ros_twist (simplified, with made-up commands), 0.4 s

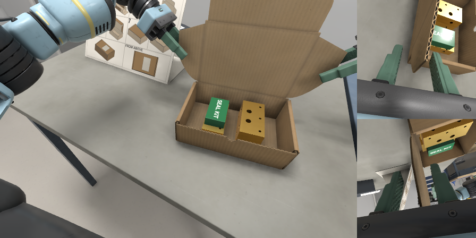R 645 -171 159, -8 76 -64, -99 -2 10, 41. L 643 156 157, -7 -76 -64, -99 -1 12, 41. Base. Head 19 47. Camera 215 26 370, 64 22 -73, 32 -95 0

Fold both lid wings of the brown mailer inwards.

right_twist: {linear: {x: 0.000, y: 0.002, z: -0.003}, angular: {x: 0.00, y: 0.01, z: 0.00}}
right_gripper: {position: 0.036}
left_twist: {linear: {x: -0.001, y: -0.003, z: -0.003}, angular: {x: 0.00, y: 0.00, z: 0.00}}
left_gripper: {position: 0.036}
cmd_vel: {linear: {x: 0.000, y: 0.000}, angular: {z: 0.000}}
head: {pan: 0.00, tilt: 0.00}
